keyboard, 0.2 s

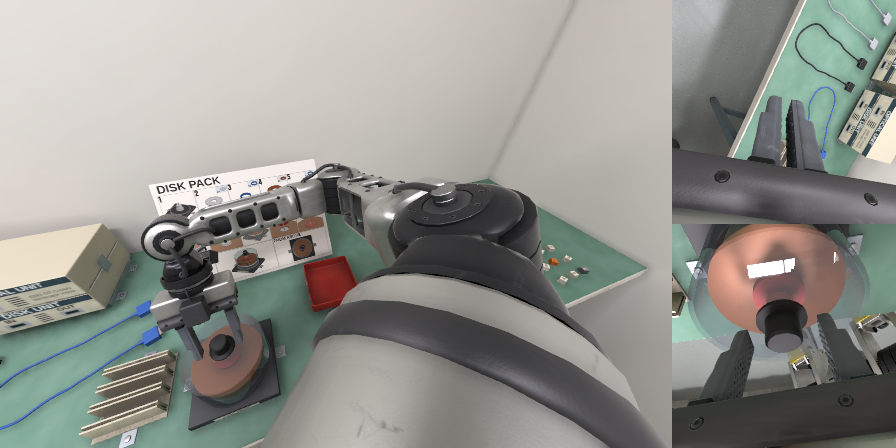R -210 421 170, 17 92 -35, 91 0 42, 56. L -483 199 -225, -42 88 23, -51 -44 74, 6. Base. Head -62 40. Camera 543, 0 64 77, 100 0 0

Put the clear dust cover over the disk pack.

R> r3 L> z2
